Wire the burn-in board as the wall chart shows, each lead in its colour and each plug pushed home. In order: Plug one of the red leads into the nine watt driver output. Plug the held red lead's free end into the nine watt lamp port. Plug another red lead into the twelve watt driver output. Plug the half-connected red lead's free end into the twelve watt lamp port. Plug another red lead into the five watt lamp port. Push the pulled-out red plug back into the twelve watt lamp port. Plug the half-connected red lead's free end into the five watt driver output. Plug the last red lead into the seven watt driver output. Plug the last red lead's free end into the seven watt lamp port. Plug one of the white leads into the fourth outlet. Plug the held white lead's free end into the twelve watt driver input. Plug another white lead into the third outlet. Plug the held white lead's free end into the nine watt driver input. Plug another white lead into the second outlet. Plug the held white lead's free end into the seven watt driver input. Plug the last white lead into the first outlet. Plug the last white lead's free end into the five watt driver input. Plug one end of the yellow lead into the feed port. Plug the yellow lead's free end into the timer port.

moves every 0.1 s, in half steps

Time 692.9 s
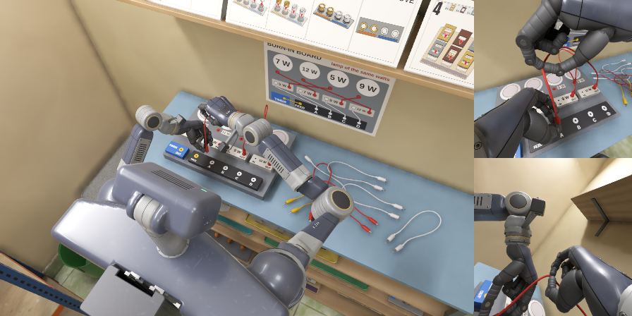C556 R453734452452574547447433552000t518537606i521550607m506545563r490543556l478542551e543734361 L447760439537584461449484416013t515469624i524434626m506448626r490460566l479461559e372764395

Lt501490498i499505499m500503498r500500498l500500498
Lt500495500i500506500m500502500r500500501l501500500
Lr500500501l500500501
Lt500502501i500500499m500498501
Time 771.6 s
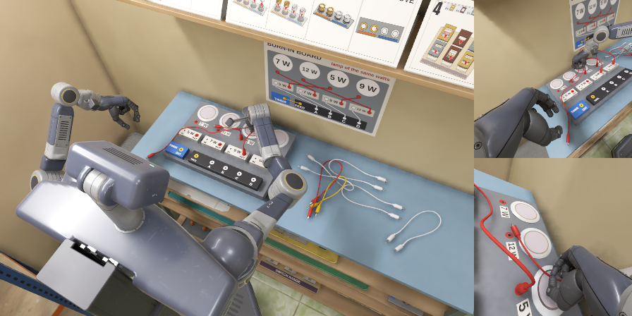C556 R487788479500600501478499598000t517539608i519552609m506543574r490540566l478539560e514737378 L384741457526594478434500424024t515473625i524433625m506434625r490460566l478461559e322743400

R501496497i502491494m500500497l501501497e500492504
R501486497m500500497r500500497e503486505
R501464497t501509495m500500497r500500497l501500498
R501442497m500500497r500500497l500500498
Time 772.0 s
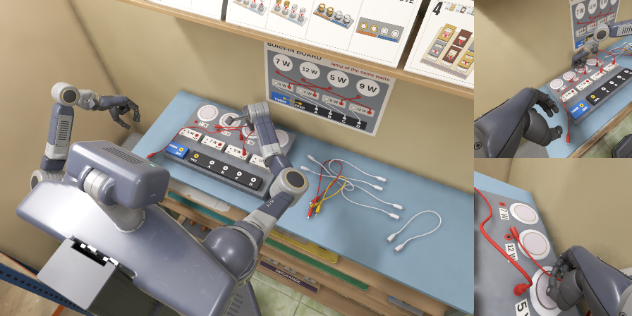C556 R487785479500600500478500598000t517539607i519552608m506544569r490540562l479540556e515734378 L384741457526594478434500424024t515473625i524433625m506434625r490460566l478461559e322743400

R499424498m500500497r500500497l500500498
R496414500m500500497r500500497l500500498
R490408503501498502500m500500497l500501498 L508502498
R483406506507494503500m500500497r500501498l500501498e500454512 L522508501499498498500
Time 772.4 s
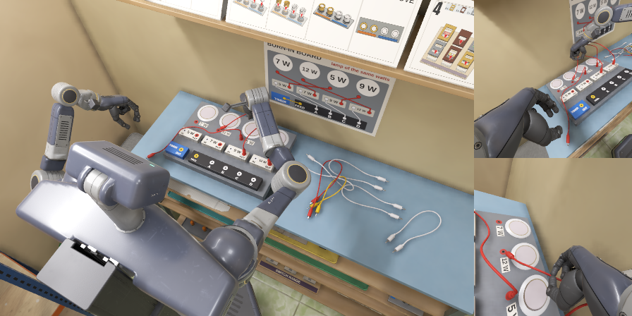C556 R486767480500600501477499597000t517539607i519552608m507544565r491540559l479540553e516726380 L385741457526594478434500424024t515473625i524433625m506434625r490460566l478461559e323744400

R477406505515488505500m500501498l500501498 L543516505498496497500
R472408500523482507500 L566524509497494495500
R465416493531474512500m500501499r499501499l500501499 L582528512497492495500
R455426483538466517500 L589532512496492493500
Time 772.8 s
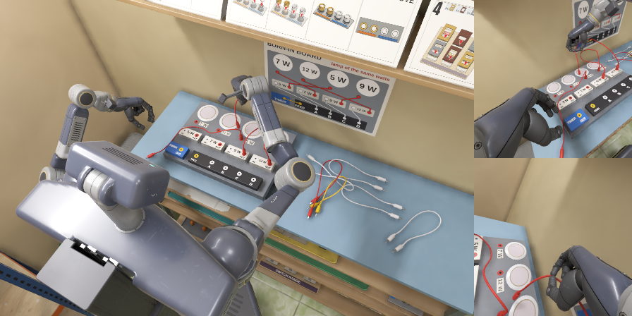C556 R479747481493598517464481592000t517539607i519552608m507545563r490541557l478541551e519723379 L398746459530592476438500422024t515473625i524433625m506434625r490460566l478461559e327747404

R449444470543462521500r499501499 L592534513496492493500e532516530
R448466457544462527500r500502499 L592536513496492493500e533514531
R451484450538464528500 L592536513496492493500
R455496448532468525500 L592534513496492493500
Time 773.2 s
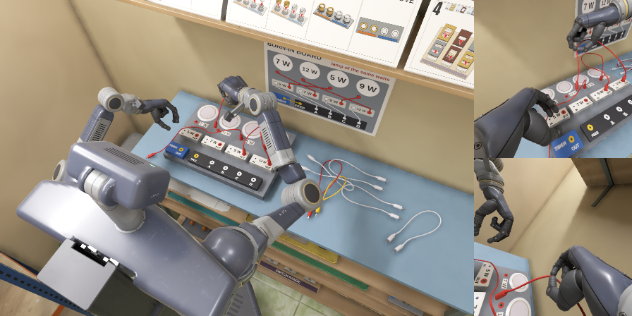C556 R468738475471587540449451571000t517539607i519552608m507545563r490543556l478542551e523739370 L416753462535590474442500419024t515473625i524433625m506434625r490460566l478461559e335751412

R458500450524476521500e489566467 L587532513498492492500
R468502454516484516500 L583532513499492494500
R478500464508490509500 L568526508497492495500
R486500476 L545518505498494497500
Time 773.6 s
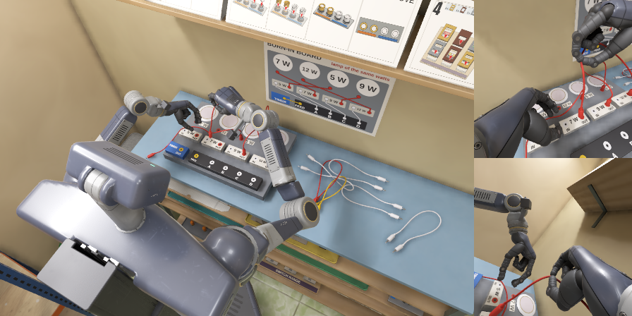C556 R459737465453574547447433552000t517539607i519552609m507545563r490543556l478542551e521750364 L437761465541587473447499415024t515473625i524433625m506434625r490460566l478461559e345754418

R492500486 L523508503
hold
R500500496
hold
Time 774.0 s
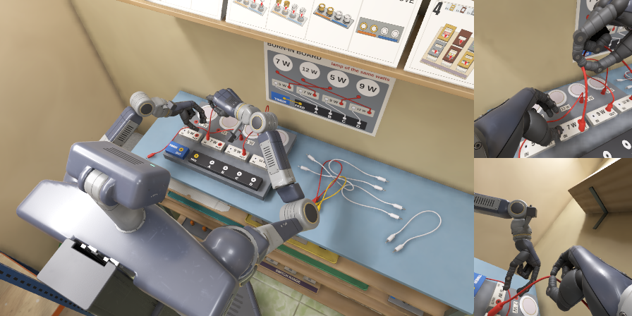C556 R458737464452574547447433552000t517539607i519552609m507545563r490543556l478542551e521751363 L440762466542587474448500415024t515473625i524433625m506434625r490460566l478461559e346755419

R501498497501500502500
hold
hold
hold
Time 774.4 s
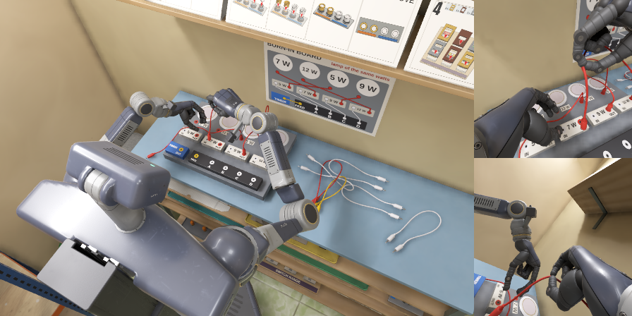C556 R458737464452574547447433552000t517539607i519552609m507545563r490543556l478542551e521752363 L440762466542587474448500415024t515473625i524433625m506434625r490460566l478461559e346755418

hold
hold
hold
L504500488495500503500
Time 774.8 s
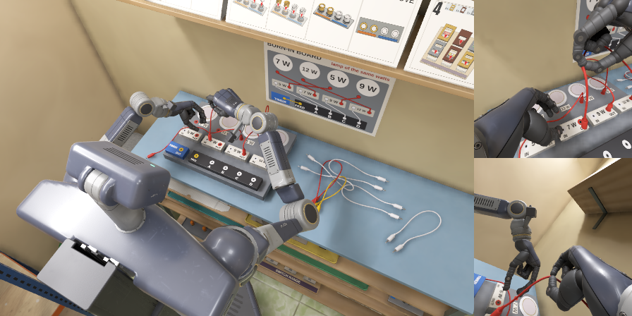C556 R458737464452574547447433552000t517539607i519552609m507545563r490543556l478542551e521752363 L440762466542587474448500415024t515473625i524433625m506434625r490460566l478461559e346755418

L509502476489500509500
L514504466485500514500e507474526
L518504461483500515500
L519502470487500510500
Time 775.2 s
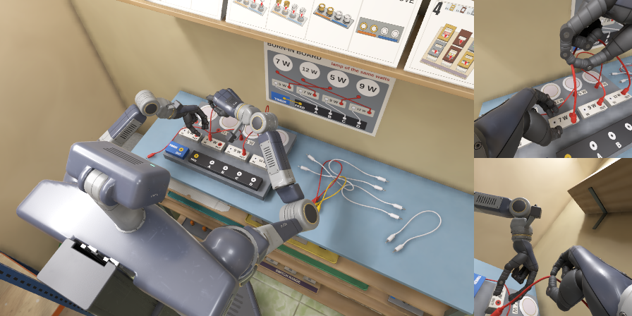C556 R458737464452574547447433552000t517539607i519552609m507545563r490543556l478542551e521751363 L442763459535587465449486415024t515473625i524433625m506434625r490460566l478461559e348751423

L515500482
L508500490
hold
hold
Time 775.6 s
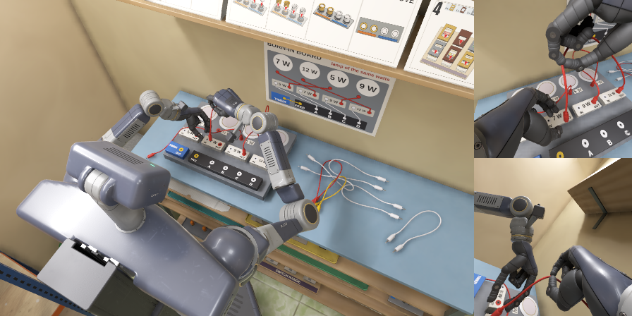C556 R458737464452574547447433552000t517539607i519552609m507545563r490543556l478542551e521751363 L445764457533587463449483416024t515473625i524433625m506434625r490460566l478461559e349750424

hold
L502500496499500498500t501496499i500501500m500501500
L509502495500498496500t501492498i499504499m500503499r500500498l501500499
L517500490t500497500i500501500m500501500r500500499l501500500
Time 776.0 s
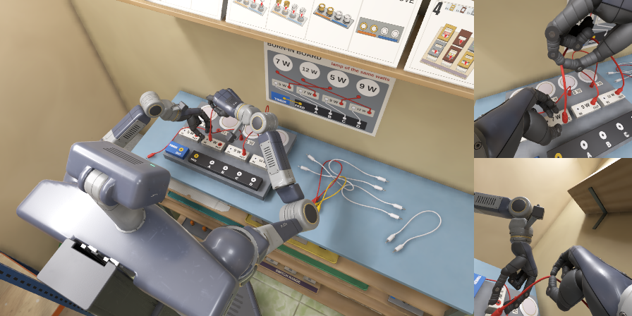C556 R458737464452574547447433552000t517539607i519552609m507545563r490543556l478542551e521751363 L446764457535586463449484415017t515468623i523436625m506436625r490460565l479461559e350751424

L523500484t500495499i500503499m500502499r500500499l500500499
L521498485t501492498i500504499m500504499r500500497l500500497
L514498489t500503501i500500501m500500501r500500501l500500501
L508498493i500498501
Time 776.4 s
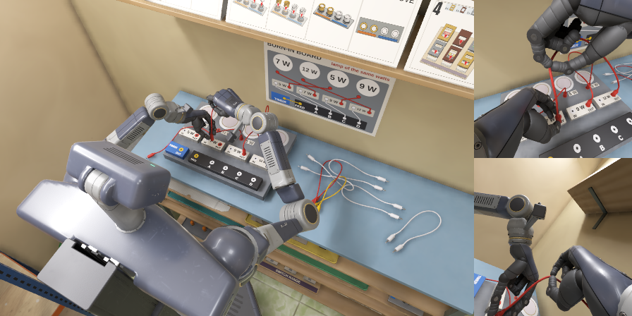C556 R458737464452574547447433552000t517539607i519552609m507545563r490543556l478542551e521751363 L450764454535586463449484415014t515466624i524437625m506437625r490460564l479461558e352752425

Ll500500502
Lt500503500
Lt500495500i500505500m500504500
Lt500494500m500505500
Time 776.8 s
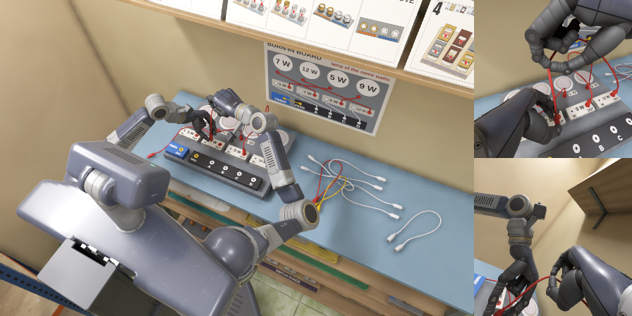C556 R458737464452574547447433552000t517539607i519552609m507545563r490543556l478542551e521751363 L450764454535586463449484415015t515468625i524438626m506438626r490460566l478461560e352752425

Li500505500m500506500
Lt500495500i500506500m500506500
Lt500495500i500506500m500506500
Lt500499500i500501500m500506500
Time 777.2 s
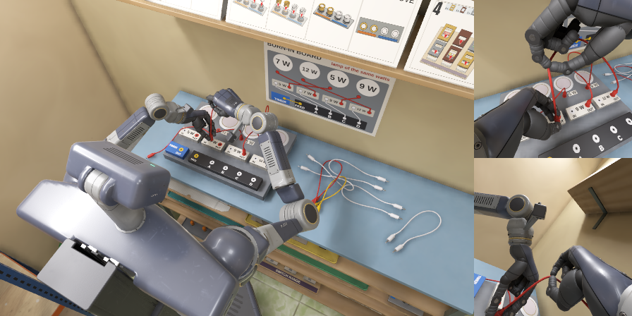C556 R458737464452574547447433552000t517539607i519552609m507545563r490543556l478542551e521751363 L450764454535586463449484415006t515465625i524442626m506444626r490460566l478461560e352752425

Lt500496499i499503499m500502499
Lt501490497i499506498m500503498r500500499l500500499
Lt501485495i498508497m500504497r500500497l501500497
Lt501488496i499506498
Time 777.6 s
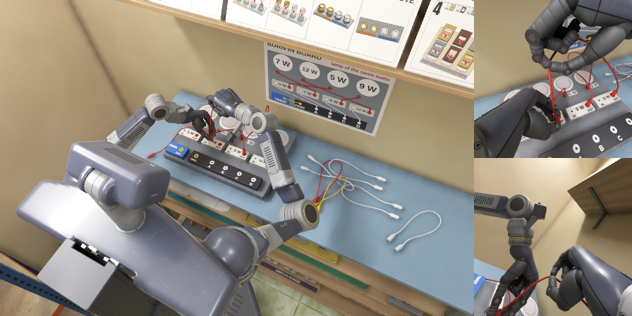C556 R458737464452574547447433552000t517539607i519552609m507545563r490543556l478542551e521751363 L450764454535586463449484415005t515463625i524443626m507445626r490460564l479461558e352752425

Li498506498r500500497l501499497
Li498507498r500500497l501499497
hold
Lm499505497r500500497l500500498
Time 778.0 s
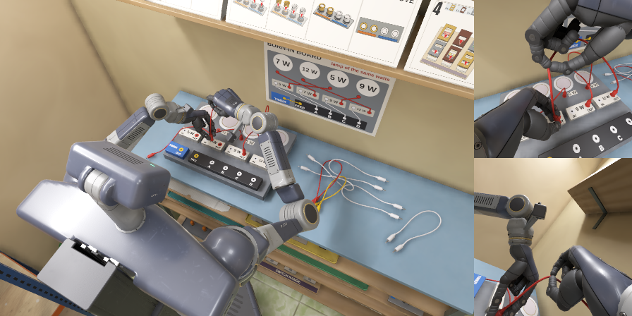C556 R458737464452574547447433552000t517539607i519552609m507545563r490543556l478542551e521751363 L450764454535586463449484415005t515463625i524442626m507445626r490460561l479460554e352752425

hold
Rt501508495i502492495 Lr500499497l500500498
R501498497498500497500t500501501i500500501m500500502r500499502l500499501
R501498497494500494500t498484508i497518508m500500504r500499504l501499502
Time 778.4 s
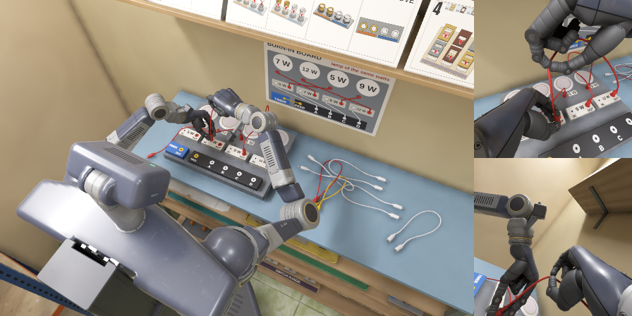C556 R458737464453575546446434553000t517538608i519553610m507545564r490542557l478541552e521751363 L450764454535586463449484415005t514463625i524442626m506445625r490459558l479460552e352752425

R500492496482498483500t497473509i496530508m500497508r500497507l501498507 Li499508497r500499498l500499499
R500486496470498469500i497530507m500499509r500498507 Lt502489496
R503478493463500462500t498483503i499517502m500500507r500499505 Lt502488496r499499499l500499499
R509468488462500460500r500500502l500500502e503380547 Lr499498499l500499499
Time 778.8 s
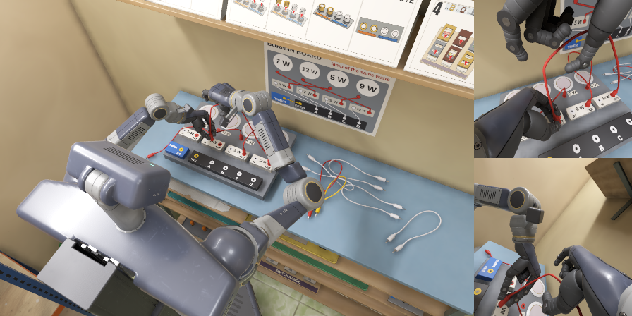C556 R459735462469591529435458563036t514512617i515584618m507543573r490540564l479540558e524734371 L450764454535586463449484415004t514463624i525443626m506446625r490458556l478459551e352752425

R522450478471500468500r500500502e501396532 Li498508497
R529438471484502482500e506426510
R526446473493500492500t502500499l500499501
R518464480 Lt503487496i498509497
